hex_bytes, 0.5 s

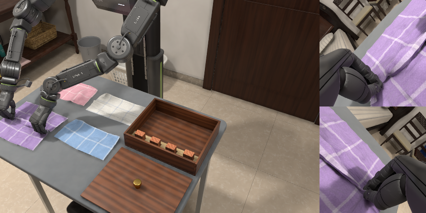R -637 834 878, 0 100 -2, -32 -2 -95, 0, tips 13 33 103, 18 41 105, 3 37 105, -10 38 102, -24 40 92. L -485 834 804, -2 100 -3, 60 4 80, 0, tips 12 -34 102, 18 -37 104, 3 -40 106, -11 -38 102, -23 -40 92. Base. Camera 848, 0 66 75, 100 0 0

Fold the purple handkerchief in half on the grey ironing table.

7FC8455B97647E681BFFC8008008008008008008008008008008008008008008007E87685C484B7FA80DFFF800800800800800800800800800800800800800800800800800800
